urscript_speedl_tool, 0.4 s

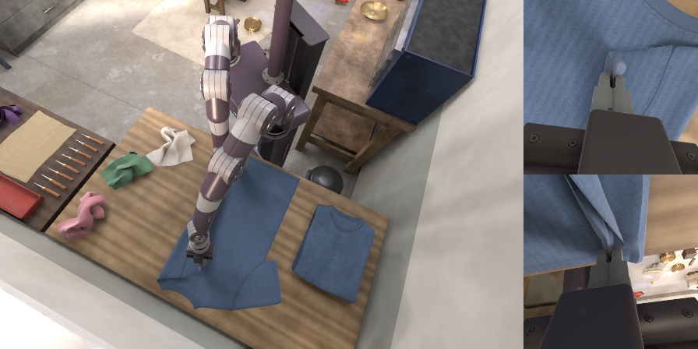R -57 1048 511, 18 91 38, -90 -1 44, 4. L -166 1021 17, -4 90 -43, -100 -1 9, 4. Base. Camera 1884, 6 93 36, 100 -7 0

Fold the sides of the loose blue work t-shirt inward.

speedl(in_tool([0.011, -0.004, 0.019, 0.00, -0.01, 0.00]), a=5) # right
rq_move(246) # right
speedl(in_tool([-0.029, -0.014, 0.069, 0.09, -0.03, -0.15]), a=5) # left
rq_move(244) # left
set_base([0.000, 0.000, 0.000])
